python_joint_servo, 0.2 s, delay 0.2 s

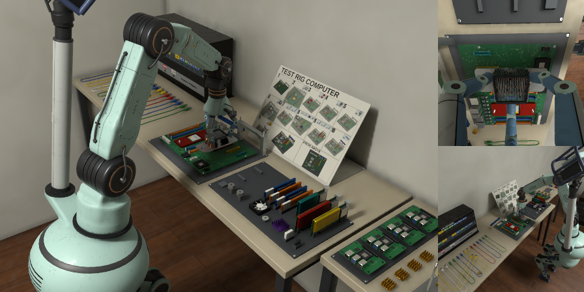R joints -16 12 105 -5 53 -130, 423 122 98, 0 -1 -100, -86 52 0, 65, tips 0 -42 146, 38 21 146, -31 19 146. Torso joints 156. Base. Camera -385 -991 891, 50 69 -52, 81 -59 0
arm.servo_j([-0.287, 0.203, 1.826, -0.082, 0.930, -2.270])
arm.gripper.move(0.065)
arm.move_thumb(0.000, -0.042, 0.146)
arm.move_index(0.038, 0.021, 0.146)
arm.move_middle(-0.031, 0.019, 0.146)
torso.move(0.156)
base.move(0.000, 0.000, 0.000)

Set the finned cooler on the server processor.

arm.servo_j([-0.484, 0.280, 1.720, -0.115, 0.966, -2.069])
arm.gripper.move(0.050)
arm.move_thumb(0.000, -0.024, 0.142)
arm.move_index(0.016, 0.004, 0.138)
arm.move_middle(-0.015, 0.009, 0.140)
